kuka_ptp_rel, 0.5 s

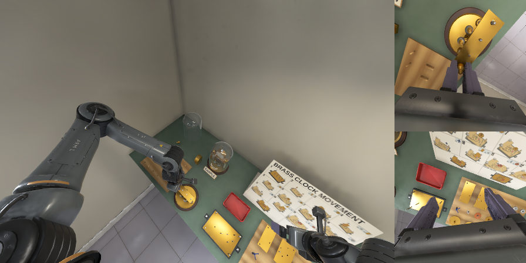R joints 89 62 -102 129 -69 -19 -46, 405 -248 261, 24 9 -97, 35 -94 0, 94. L joints 80 48 -117 122 -63 -23 -98, 322 225 136, 1 0 -100, -98 -22 -1, 16. Torso joints 657. Base. Camera 221 40 881, 49 32 -81, 55 -84 0

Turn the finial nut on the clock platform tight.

R: PTP_REL {A1 0.16, A2 0.03, A3 0.08, A4 0.09, A5 -0.17, A6 0.16, A7 0.11}
L: PTP_REL {A1 4.60, A2 -2.00, A3 -5.52, A4 0.37, A5 3.06, A6 1.58, A7 -57.46}
L: GRIP(0.3)
SET_torso({t1 -1.2})
